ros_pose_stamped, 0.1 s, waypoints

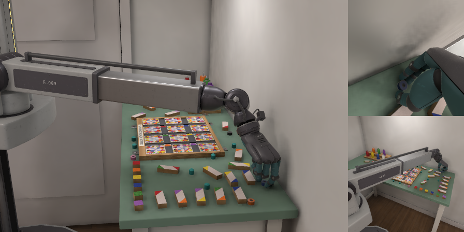R 900 -153 15, -1 0 -100, 71 -71 0, 20, tips 15 29 122, 24 64 123, 6 65 123, -9 32 78, -18 33 70. Base. Camera 814 -1173 557, -16 93 -34, 99 17 0
pose: {position: {x: 0.8995, y: -0.1533, z: 0.0152}, orientation: {x: 0.924, y: 0.383, z: -0.005, w: 0.000}}
gripper: {position: 0.0204}
thumb: {thumb_x: 0.0146, thumb_y: 0.0292, thumb_z: 0.1222}
index: {index_x: 0.0238, index_y: 0.0642, index_z: 0.1230}
middle: {middle_x: 0.0061, middle_y: 0.0650, middle_z: 0.1227}
ring: {ring_x: -0.0089, ring_y: 0.0317, ring_z: 0.0783}
little: {little_x: -0.0184, little_y: 0.0326, little_z: 0.0702}
base: {forward: 0.0000, left: 0.0000, turn_left: 0.000}

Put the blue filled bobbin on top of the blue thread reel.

pose: {position: {x: 0.8999, y: -0.1538, z: 0.0144}, orientation: {x: 0.924, y: 0.383, z: -0.005, w: 0.001}}
gripper: {position: 0.0000}
thumb: {thumb_x: 0.0156, thumb_y: 0.0399, thumb_z: 0.1193}
index: {index_x: 0.0228, index_y: 0.0577, index_z: 0.1219}
middle: {middle_x: 0.0061, middle_y: 0.0597, middle_z: 0.1218}
ring: {ring_x: -0.0089, ring_y: 0.0307, ring_z: 0.0743}
little: {little_x: -0.0174, little_y: 0.0316, little_z: 0.0672}
base: {forward: -0.0001, left: 0.0005, turn_left: 0.000}
